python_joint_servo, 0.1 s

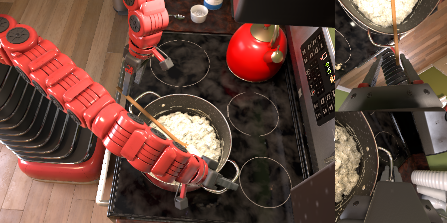R joints 8 28 14 1 34 -19 -103, 835 -447 1037, 71 2 -71, 59 -56 57, 11. L joints -4 35 -18 1 -155 37 20, 543 -193 1107, -25 -13 -96, -43 -87 23, 52. Torso joints 762. Camera 677 -659 1784, -3 49 -87, 100 7 0
right.servo_j([0.148, 0.491, 0.244, 0.021, 0.602, -0.325, -1.791])
right.gripper.move(0.011)
left.servo_j([-0.076, 0.607, -0.317, 0.017, -2.705, 0.639, 0.348])
left.gripper.move(0.052)
torso.move(0.762)

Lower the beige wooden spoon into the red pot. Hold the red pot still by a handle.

right.servo_j([0.164, 0.491, 0.234, 0.019, 0.598, -0.324, -1.800])
right.gripper.move(0.000)
left.servo_j([0.109, 0.635, -0.432, 0.027, -2.742, 0.635, 0.379])
left.gripper.move(0.080)
torso.move(0.764)
